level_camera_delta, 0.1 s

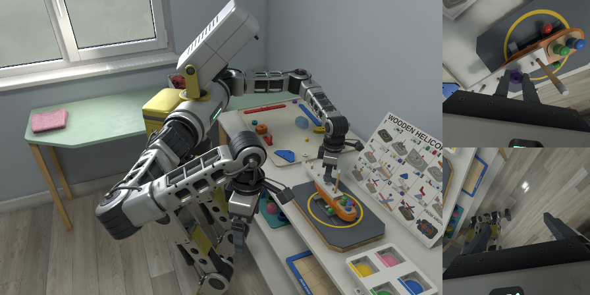R 34 577 524, 0 100 0, -34 0 -94, 110. L 351 788 946, 0 100 0, -36 0 -93, 25. Base. Camera 917, -2 57 82, 100 4 0

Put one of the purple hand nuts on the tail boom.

L500503500500500500475 B500500500
